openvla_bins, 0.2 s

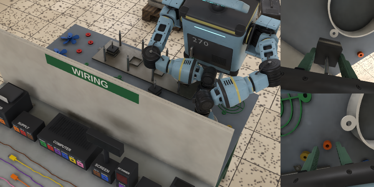R 338 52 1901, -1 68 74, -50 63 -59, 43. L 269 187 1667, -5 76 65, 100 4 2, 56. Base. Camera 1445, 1 -69 -73

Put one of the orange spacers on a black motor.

128 133 134 128 128 128 99 128 128 128 128 128 128 102 128 128 128
